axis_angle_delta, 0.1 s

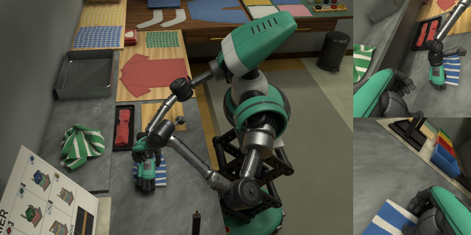R 487 182 16, 0 -2 -100, 1 100 -2, 31, tips 15 24 125, 21 71 125, 4 70 125, -12 71 122, -27 73 109. L 475 295 309, -8 9 -99, -69 71 12, 45, tips 15 -17 124, 21 -77 125, 4 -77 125, -13 -77 122, -28 -79 110. Base. Camera 440 1083 1210, -6 -75 -66, -100 8 0

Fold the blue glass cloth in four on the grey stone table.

right position: 0.1 -0.2 -0.4; rotation: 0.90 0.43 0.09 0.2; gripper: 2.4; thumb: 0.0 0.5 -0.1; index: 0.0 -0.2 0.0; middle: 0.0 0.0 0.0; ring: 0.0 -0.5 0.0; little: 0.0 -0.5 0.0
left position: 0.1 0.0 0.0; gripper: 4.5; thumb: 0.0 0.0 0.0; index: 0.0 0.0 0.0; middle: 0.0 0.1 0.0; ring: 0.0 0.0 0.0; little: 0.0 0.0 0.0
base: 0.0 0.0 0.0
